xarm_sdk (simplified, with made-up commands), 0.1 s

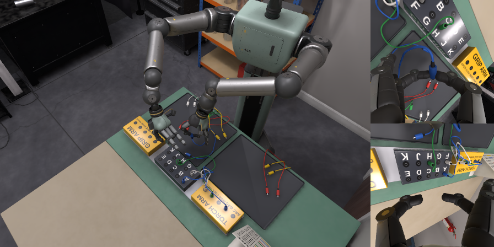R 713 -174 193, 28 43 -86, 8 88 46, 35, tips 0 -27 129, 23 101 131, 0 26 131, -23 102 129. L 591 -112 142, 27 -18 -94, 43 -86 29, 7, tips 0 14 128, 23 -79 145, 0 -11 130, -23 -83 143. Base. Camera 1237 267 1271, -50 -32 -81, -52 85 -1
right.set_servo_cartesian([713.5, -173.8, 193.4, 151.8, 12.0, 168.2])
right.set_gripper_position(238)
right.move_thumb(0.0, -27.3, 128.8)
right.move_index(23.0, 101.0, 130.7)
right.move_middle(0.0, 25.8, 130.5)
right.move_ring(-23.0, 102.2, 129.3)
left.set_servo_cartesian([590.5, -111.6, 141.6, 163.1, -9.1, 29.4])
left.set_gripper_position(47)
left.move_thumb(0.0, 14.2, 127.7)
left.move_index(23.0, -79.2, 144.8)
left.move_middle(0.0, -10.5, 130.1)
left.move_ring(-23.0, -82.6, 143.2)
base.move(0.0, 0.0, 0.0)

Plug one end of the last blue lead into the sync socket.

right.set_servo_cartesian([690.3, -162.5, 194.6, 147.3, -2.8, 152.7])
right.set_gripper_position(240)
right.move_thumb(0.0, -27.9, 128.9)
right.move_index(23.0, 103.2, 128.5)
right.move_middle(0.0, 26.6, 130.7)
right.move_ring(-23.0, 102.3, 129.2)
left.set_servo_cartesian([596.3, -106.4, 147.0, 165.2, -20.4, 13.3])
left.set_gripper_position(0)
left.move_thumb(0.0, -1.3, 117.2)
left.move_index(23.0, -78.8, 145.1)
left.move_middle(0.0, 13.5, 112.1)
left.move_ring(-23.0, -79.7, 144.1)
base.move(0.0, 0.1, 0.0)
